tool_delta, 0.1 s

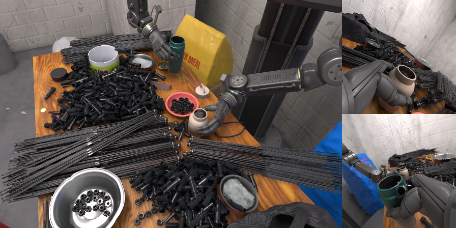R 25 573 806, 82 57 -4, -1 -4 -100, 53, tips 15 6 104, 17 71 105, 3 72 105, -11 70 102, -23 63 91. L 95 653 519, -93 35 -12, -13 0 99, 59, tips 13 -5 104, 17 -75 105, 4 -77 105, -10 -77 102, -23 -75 92. Camera 703, 1 76 64, 100 -1 0

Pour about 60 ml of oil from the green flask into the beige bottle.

R483497513501500500486t502551481i499470493m501481496r500494500l500501500 L500500500500500500485t503452485i499526496m500516498r501509500l501501500
